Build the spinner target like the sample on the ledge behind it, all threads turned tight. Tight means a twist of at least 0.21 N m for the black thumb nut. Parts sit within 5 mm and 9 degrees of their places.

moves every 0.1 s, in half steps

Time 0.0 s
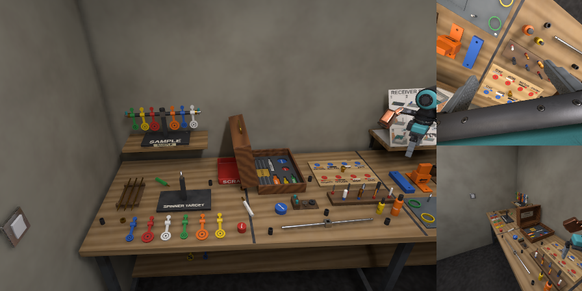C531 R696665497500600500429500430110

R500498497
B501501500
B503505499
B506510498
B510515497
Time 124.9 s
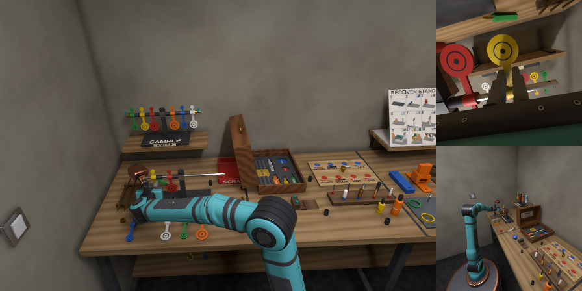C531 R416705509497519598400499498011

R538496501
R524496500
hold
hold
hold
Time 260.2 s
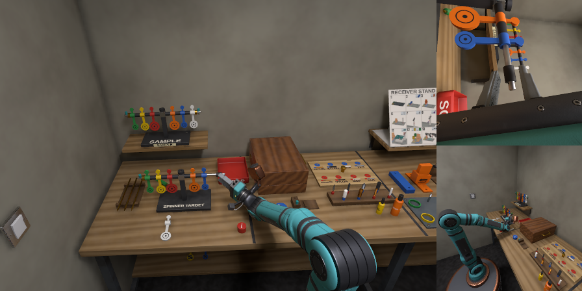C531 R491698507428472563500408460032

R510526440492494485500
R502528442487492479500
R489526448484490474500
R476524455481488466500
R461520460479488462500
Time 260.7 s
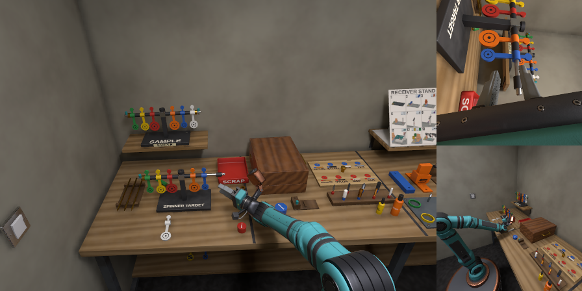C531 R491705494421491560487406469032

R450516465480490459500
R442514466480490459500
R441514467480492459500
R442512466481492458500
R442512466481490458500
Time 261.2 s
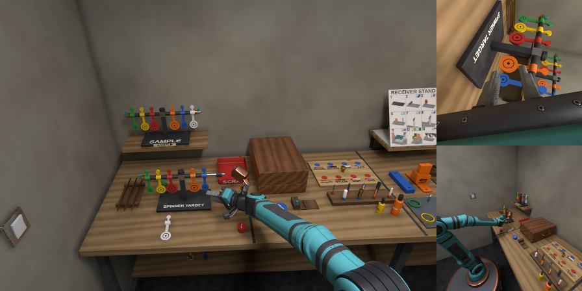C531 R478709487419526553460410483032

R444512464481490458500
R445512466480490459500
R445512466480490459500
R445512466480490459500
R445512466481492458500
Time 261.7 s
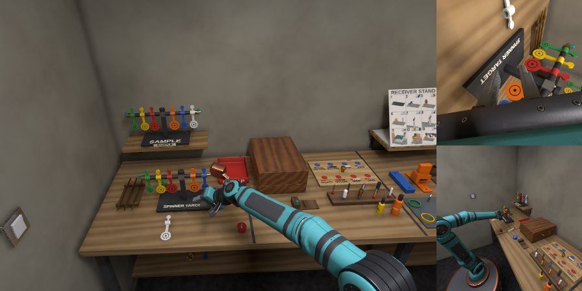C531 R466712480427555541436423491032

R447514467483492457500
R446516470483494457500
R446516470483494457500
R445516472483496457500
R443516473485496457500
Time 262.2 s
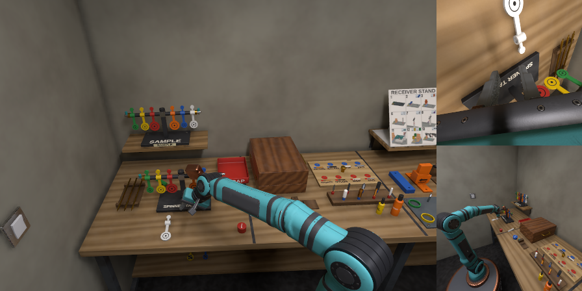C531 R453716474449581528415448496032

R443518473485498457500
R443518473485498457500
R445516474485498457500
R446514476485496460500
R453512478486496464500
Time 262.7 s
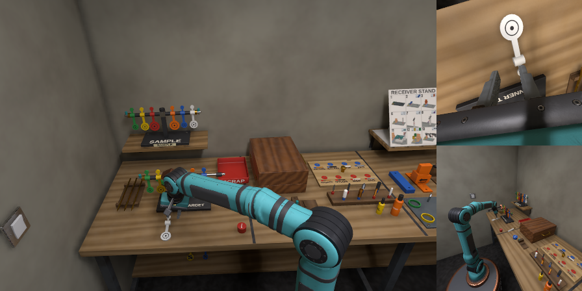C531 R439721468482597516402482499032

R461510481489498470500
R473506484491498475500
R482504489494498484500
R490502492495498491500
R497500497
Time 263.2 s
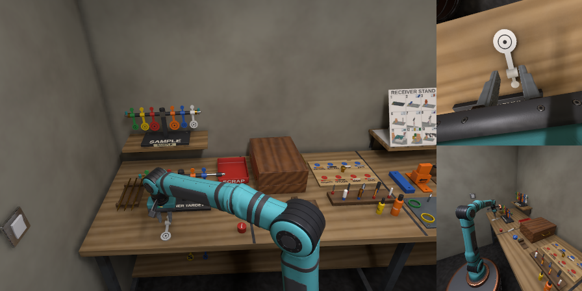C531 R432723464499600509400499498032

hold
hold
hold
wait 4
R503506500
R504518502
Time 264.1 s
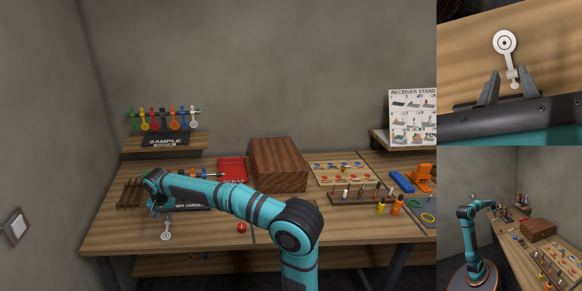C531 R432724464499600508400500497032

R503538503
R503550503
R503554503
R503546503
R501532501
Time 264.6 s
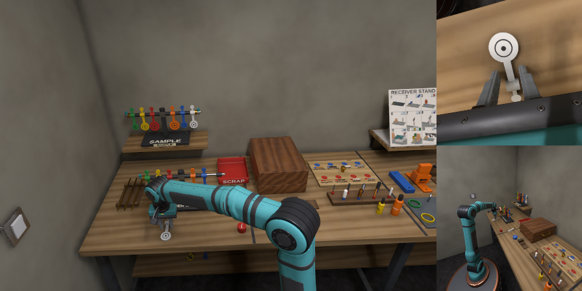C531 R432735465500600508400500497032

R503520500
hold
hold
hold
R501498499500502500467
hold
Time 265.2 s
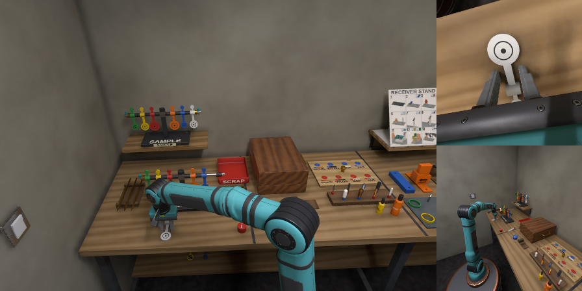C531 R432737465500600508400500498027

hold
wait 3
R503494500
R503488500
R508478500503500500500
R520468501508498500500
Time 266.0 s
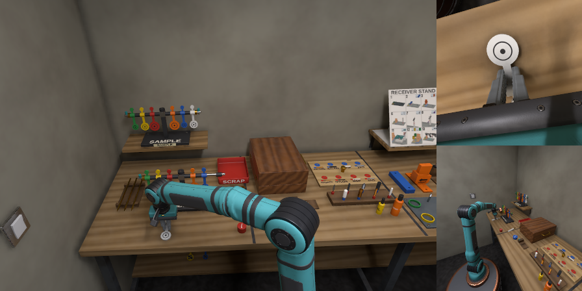C531 R432735465500600508400500498011

R537462505514498501500
R555456510520498501500
R573454515525500501500
R590454519534498502500
R601458522540498502500
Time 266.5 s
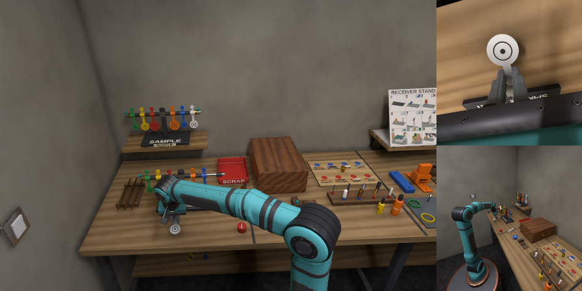C531 R445727468499597525400500497011

R608462527542498502500
R607464530545500502500
R606466534547500501500
R603468534547500501500
R600468534547500501500
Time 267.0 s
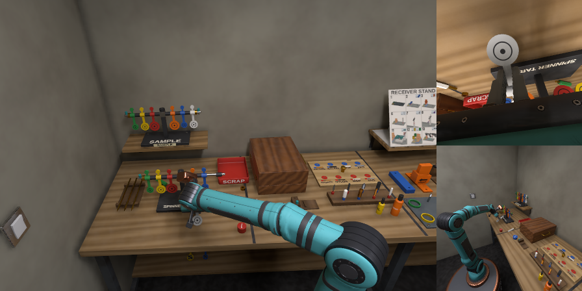C531 R468719475497583556400499496011

R600468534547502501500
R599466535548502503500
R599466535548502503500
R599466532547500501500
R596468535547500501500
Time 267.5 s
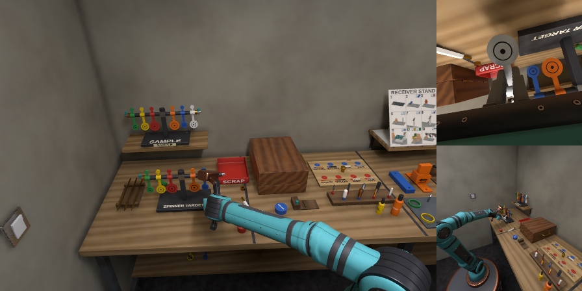C531 R488713482497560580400499497011

R589468539547500501500
R574470549547502501500
R558474561547502501500
R539480573545502502500
R522486582544502501500
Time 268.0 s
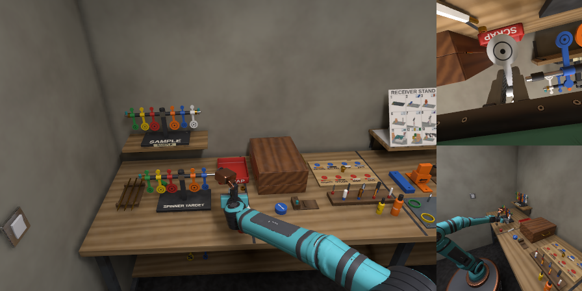C531 R506706495497526597400499497011

R507488583538502501500
R496492576533502500500
R492494560525500501500
R492496542518500500500
R497496524511500501500
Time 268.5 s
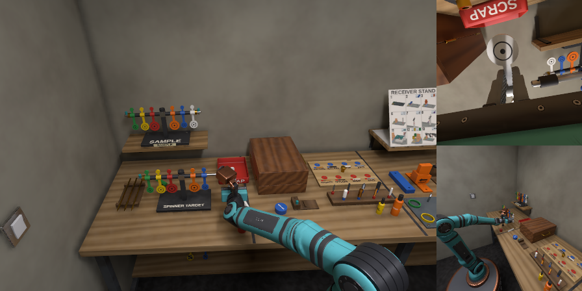C531 R506705511498503600400500498011

R498496510
hold
hold
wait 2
R499496499
R495496497501500499500
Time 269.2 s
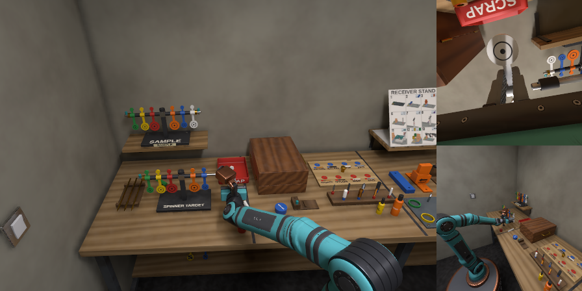C531 R506705512498500600400500498011

R489496497
R480498496500500497500
R475496496
R470496497500500497500
R465496497
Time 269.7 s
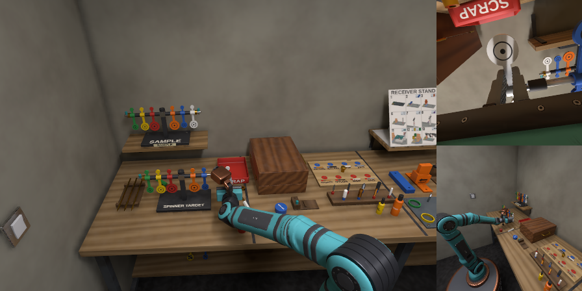C531 R501705512498500600400501498011

R456498496
R449498497
R446498497
R452496497
R460496498
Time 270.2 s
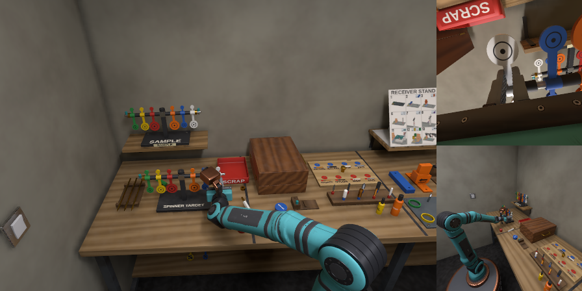C531 R490705512498500600400502498011

R473498497
R485498498
hold
R499496499
hold
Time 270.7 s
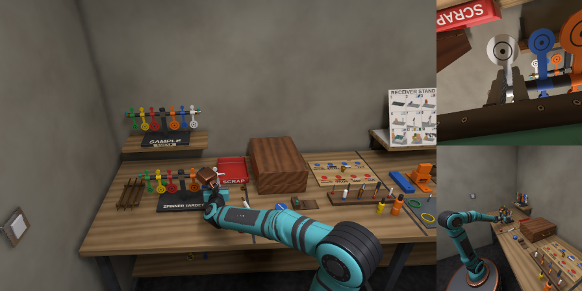C531 R487705511498500600400501498011

hold
hold
hold
R499498499500500500515
hold
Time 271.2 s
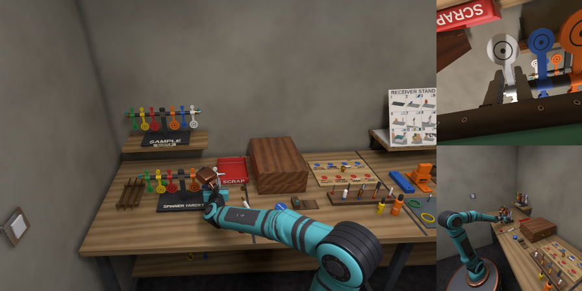C531 R487705511498500600400501498019

hold
hold
R503498495
R502498487
R504498478
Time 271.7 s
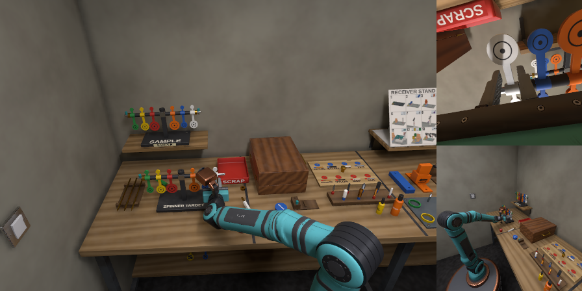C531 R487705510498500600400501498026

R505498466
R511500461497502500500
R518504463493504501500
R530508470489504502514
R544512480481504503500
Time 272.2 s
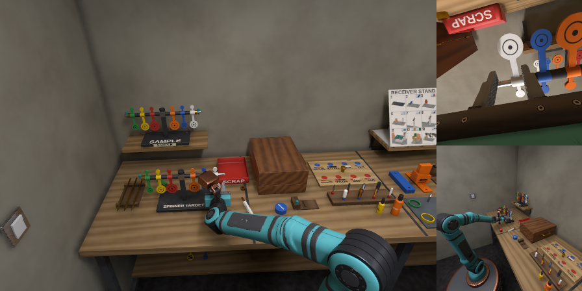C531 R490706503500505600400501500040

R560516492474506504500
R572520505469506504500
R578522518464506505500
R578526530461506505500
R574528541459506505500
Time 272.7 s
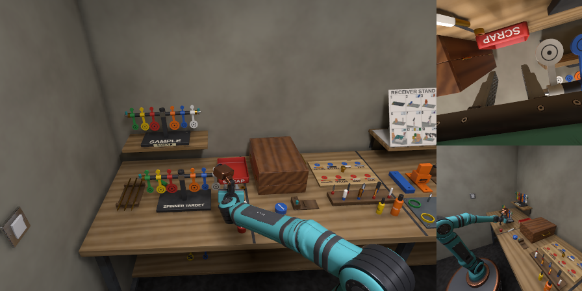C531 R506712506504531595400497505040

R568534552459504502500
R559536560460504501500
R549538566463504501500
R538536566467504500500
R528532558472502498500
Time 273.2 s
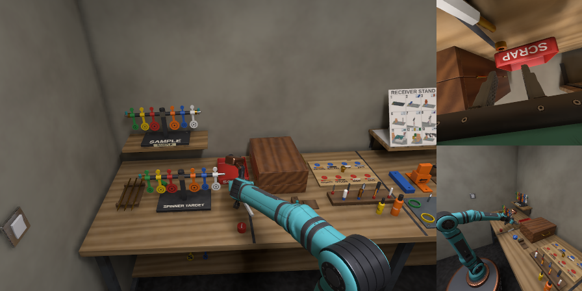C531 R518721520506557582400498508040

R520524546479502497500
R515516532486502499500
R509508519492502500500
R504504507
hold
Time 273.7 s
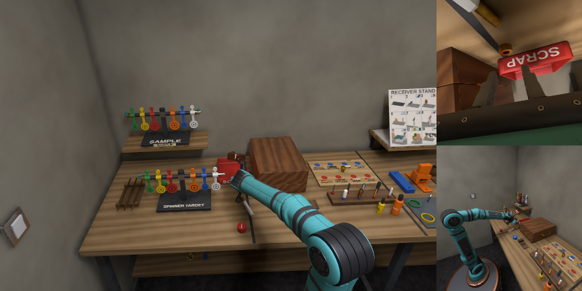C531 R520724526507564576400500509040

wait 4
R500496497
hold
hold
R501506501
R500516506
R501530513
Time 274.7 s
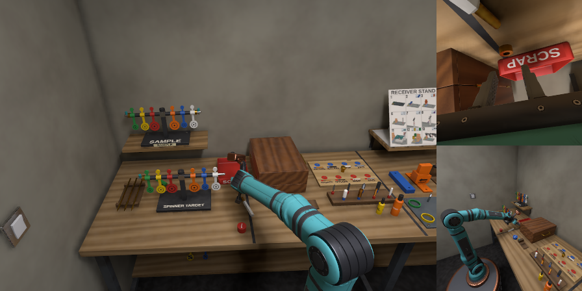C531 R520725527507564576400500509040

R502538517
R503542519
R503538516
R501526510
R501516504
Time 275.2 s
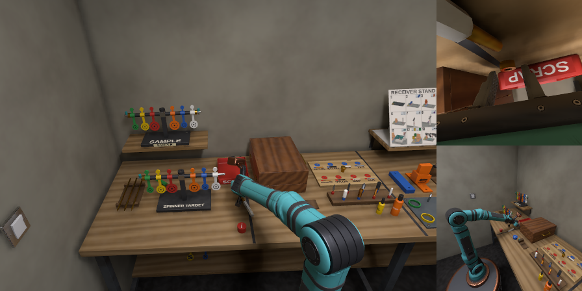C531 R521733531507564576400500509040

R501506501
hold
hold
R499498499500500500460
hold
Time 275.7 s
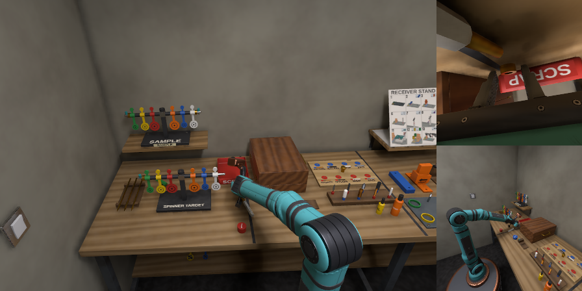C531 R521735531507564576400500509029

hold
hold
R502494496
R500488494
R500480492500500503500
R498474489500500506500
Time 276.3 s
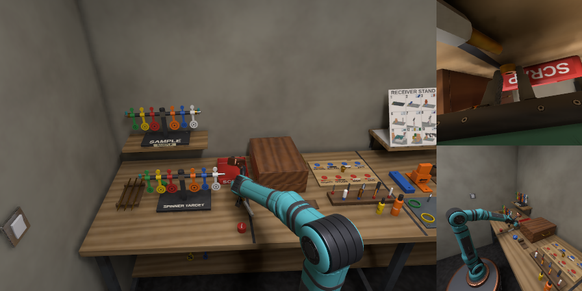C531 R521733531507565576400499509023

R497470484499500511500
R491464481498502518500
R490462480497504524500
R487462479497504532500
R485464481497504538500
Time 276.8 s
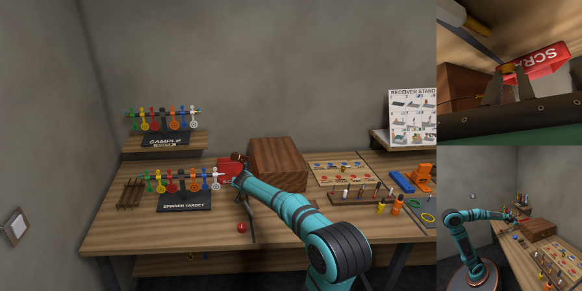C531 R519726527499566575402485512023

R484464482496504541500
R482466483495504542500
R482468483496504544500
R482468483495504545500
R484466482495504545500
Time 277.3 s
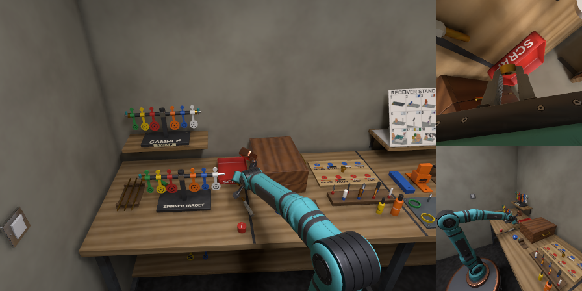C531 R515720524481565573411457515023

R482466483495504545500
R482466483495504545500
R484466482495504545500
R484464482495504545500
R484464482495504545500
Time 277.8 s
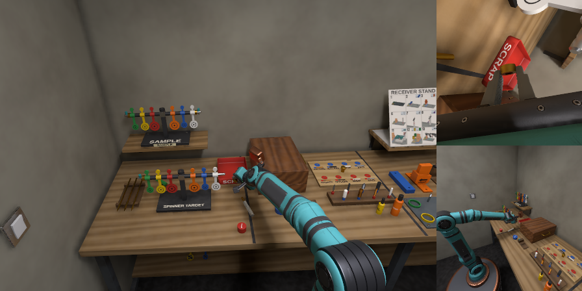C531 R511712520460557572434428521023

R484464482493502544500
R483464481493502544500
R484464479493502544500
R485464481495504545500
R484466482495504545500
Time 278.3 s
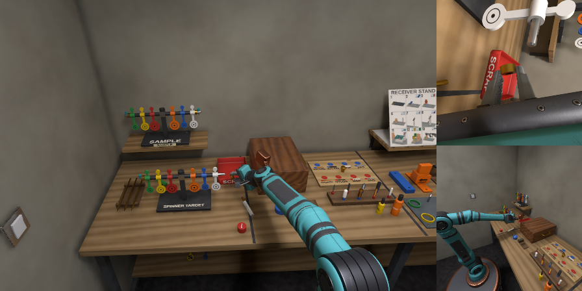C531 R507705516444544570463411526023

R484468482495504542500
R485470484495504539500
R488474484495504537500
R489478485495504531500
R492484488497502524500
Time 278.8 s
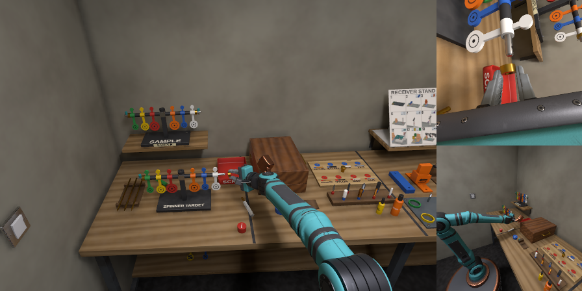C531 R504699513436528571492405530023

R495488491498502515500
R497492494500500508500
hold
hold
hold
R497498497501500501500
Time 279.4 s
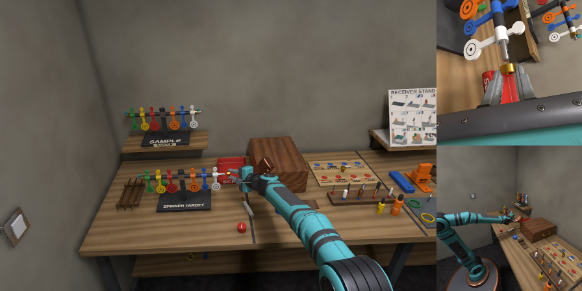C531 R503698512434524571499405531023

R493498498
R487498498500502503500
R482498498
R476498497
R473498497
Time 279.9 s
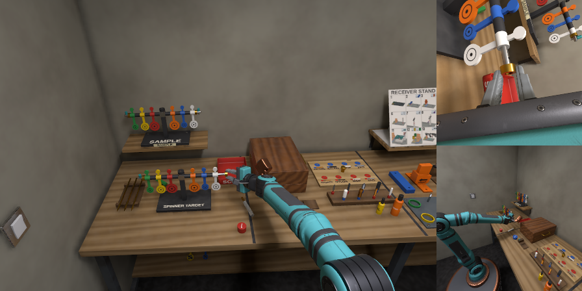C531 R501698512434523572501405531023

R472498496
R472498496
R473498497
R476496497
R482496498
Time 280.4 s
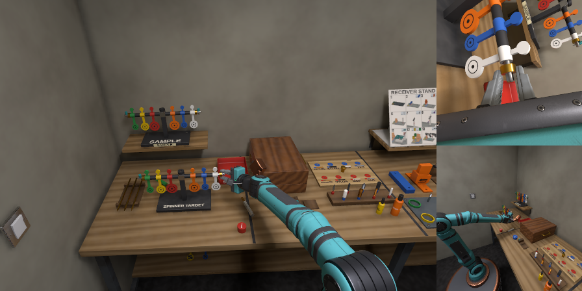C531 R494698512434523572501405531023

R489498497
R495498497
R499498499
hold
hold
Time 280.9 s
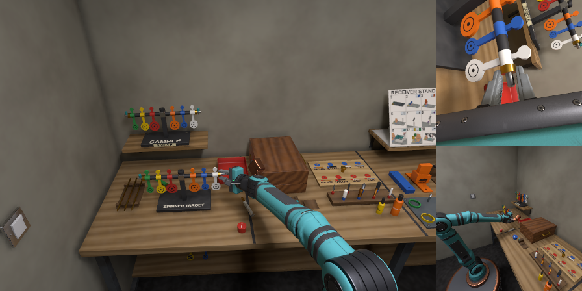C531 R492698512435523572501405531023

hold
R499498499500500500516
hold
hold
hold
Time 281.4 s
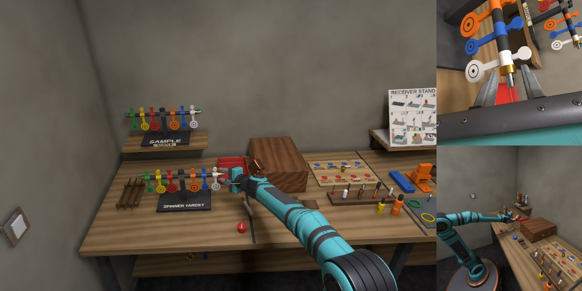C531 R492698512435523572501405531039

R502496493
R505494488
R508490476
R513488464500498500500
R521486454500496497486
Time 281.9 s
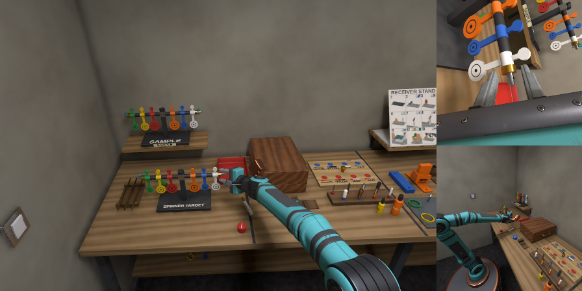C531 R493697508434523572501405531039

R530488449502494493500
R537490451502490487500
R543496456502484482500
R550502466503480476500
R558508478504476472500
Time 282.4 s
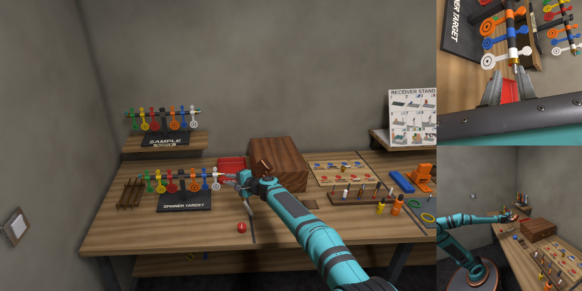C531 R500695499431528567490405530025

R563514486506474468500
R566518489505472466500
R566518492506470465500
R566518492505470466500
R567518494505470466500
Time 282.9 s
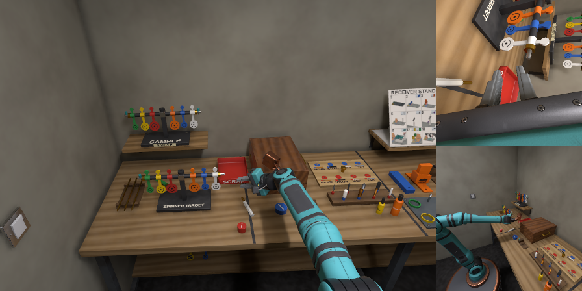C531 R514699496427544553461410520025

R567518494503472465500
R567518494505472463500
R567518494506472465500
R568518492506470465500
R570518494506470465500
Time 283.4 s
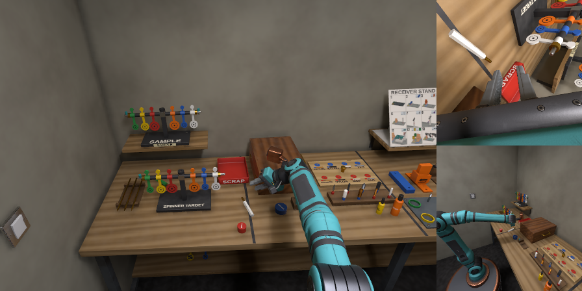C531 R531704494432563538433426503025

R570518494503470465500
R568518495503472465500
R570518494505472466500
R570516494506472465500
R571518495506470465500
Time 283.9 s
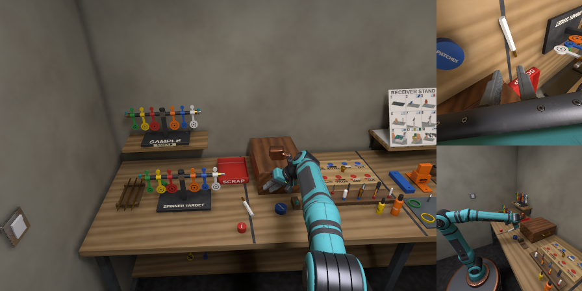C531 R545708493443577527418444486025

R571516495505470463500
R571516495505470463500
R571516493506472465500
R571516495506472465500
R571516495505472466500
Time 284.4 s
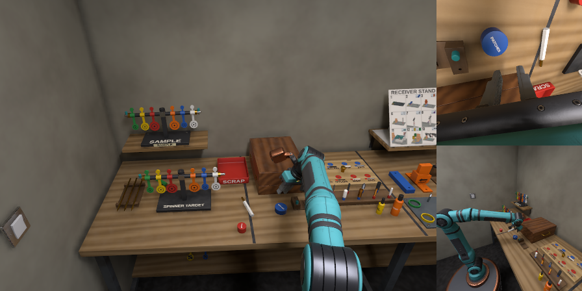C531 R563713492463591519412472462025

R570514497505472466500
R567514497505474466500
R560510498505476469500
R551508497504480475500
R538506498502484482500
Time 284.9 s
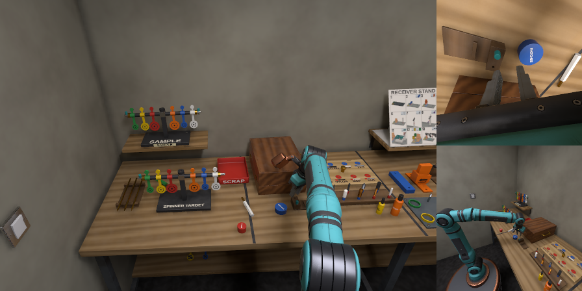C531 R577716492482597516418494444025

R527504497502490487500
R514500498500494492500
hold
R503498497
hold
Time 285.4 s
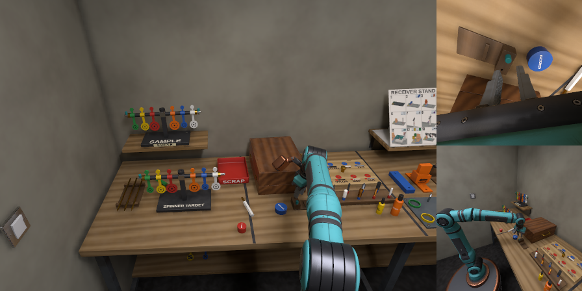C531 R581717492487598516420499439025

R500498497
hold
hold
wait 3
R497506497
R497516497
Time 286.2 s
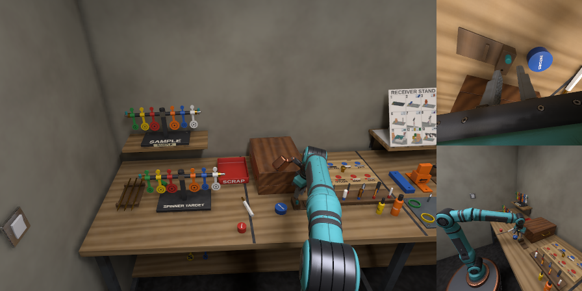C531 R581718492487598516420499440025

R497530497
R500538497
R500542497
R500538497
R500528497
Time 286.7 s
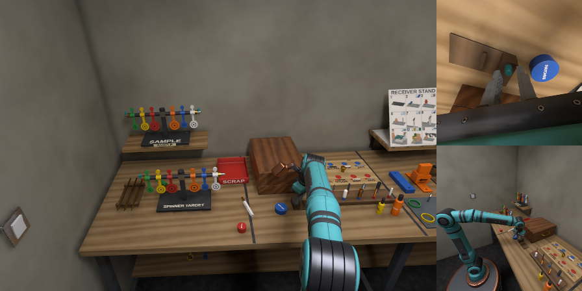C531 R580726492487598516420499440025

R499516499
hold
hold
R500498497
R500498497500500500475
